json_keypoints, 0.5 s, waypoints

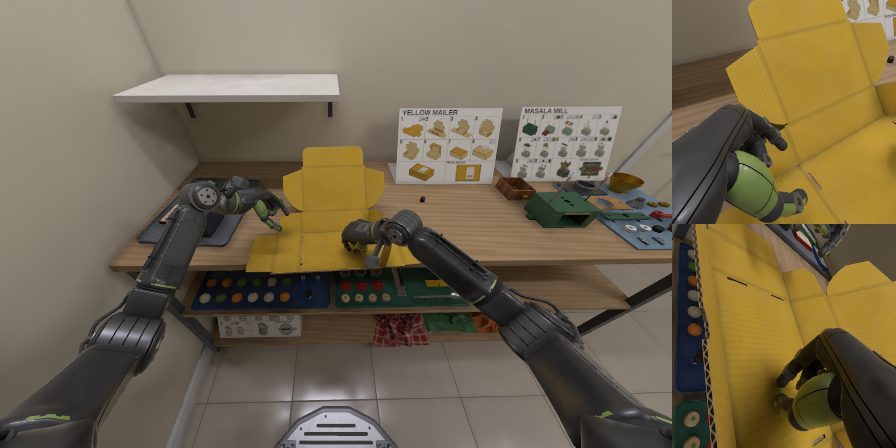R 547 -50 17, 21 2 -98, 56 82 13, 0, tips 10 39 123, 16 60 125, 6 44 74, -10 40 66, -22 39 59. L 596 161 100, -6 -58 -81, -98 17 -5, 31, tips 15 -15 124, 16 -78 126, 6 -44 74, -10 -40 66, -22 -39 60. Base. Head 0 43. Camera 104 1 541, 73 0 -68, 0 -100 0
{"right": {"points": [522.7, -52.3, 134.4, 541.7, -58.5, 15.7, 552.9, -42.1, 18.3], "thumb": [10.0, 39.3, 122.6], "index": [15.6, 60.0, 125.0], "middle": [6.3, 44.0, 74.1], "ring": [-9.6, 40.4, 65.7], "little": [-21.5, 39.5, 59.5]}, "left": {"points": [603.4, 230.4, 197.3, 571.4, 165.5, 98.3, 621.2, 157.0, 100.7], "thumb": [15.0, -15.3, 124.4], "index": [15.5, -78.1, 125.6], "middle": [6.2, -43.6, 74.4], "ring": [-10.2, -40.3, 66.2], "little": [-21.6, -38.9, 59.9]}, "base": [0.0, 0.0, 0.000], "head": [0.001, 0.751]}

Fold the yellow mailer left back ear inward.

{"right": {"points": [521.4, -52.9, 119.9, 530.5, -69.3, -0.6, 555.2, -33.5, 4.3], "thumb": [27.6, 12.8, 126.5], "index": [15.4, 59.9, 125.8], "middle": [6.2, 43.9, 74.1], "ring": [-9.6, 40.4, 65.8], "little": [-21.4, 39.5, 59.6]}, "left": {"points": [667.3, 289.3, 119.0, 627.8, 209.6, 34.6, 678.0, 203.1, 32.4], "thumb": [14.9, -15.3, 124.3], "index": [15.5, -78.2, 125.6], "middle": [6.1, -43.4, 75.0], "ring": [-10.5, -40.4, 66.2], "little": [-21.4, -38.7, 60.2]}, "base": [-0.2, -0.1, 0.000]}
